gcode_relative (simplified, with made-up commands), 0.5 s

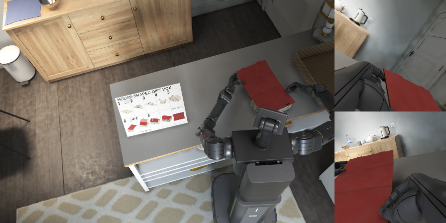R 558 -308 836, -12 82 -55, 99 14 0, 0, tips 16 32 104, 15 42 103, 5 37 60, -8 34 53, -18 33 48. L 680 -26 860, 38 -91 -17, -93 -37 -8, 42, tips 15 -2 105, 12 -78 105, 5 -37 63, -8 -34 56, -18 -33 50. Base. Camera -514 307 2518, 50 9 -86, -2 -99 -12

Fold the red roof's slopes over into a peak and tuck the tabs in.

T1 M100 (ring) 0.0 -0.1 1.2
T1 M100 (little) -0.2 0.0 1.1
T2 G91 G1 X-16.2 Y-6.4 Z35.2 A5.6 B-20.7 C-2.0 S41.7
T2 M100 (thumb) -2.5 -0.3 -1.1
T2 M100 (index) 0.5 1.1 -1.2
